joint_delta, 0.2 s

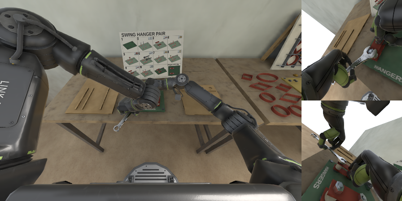R joints 54 27 -57 84 118 -50 -64, 491 44 43, 2 62 -79, 1 79 62, 0, tips 21 44 80, 17 50 125, 6 44 75, -10 40 66, -22 38 60. L joints 115 9 -121 117 90 -95 158, 379 101 28, -3 9 -100, -53 -85 -6, 5, tips 17 -33 106, 18 -59 108, 7 -45 63, -10 -43 56, -22 -42 51. Torso joints 328. Base. Head 0 50. Camera 97 -2 462, 64 0 -76, 0 -100 0

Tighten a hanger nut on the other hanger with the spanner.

R496497495493495500495500t500500500i500500499m500500500r500500500l500500500 L498498501491507496494496t501487493i503515491m500500500r500500500l500500500 B500500500
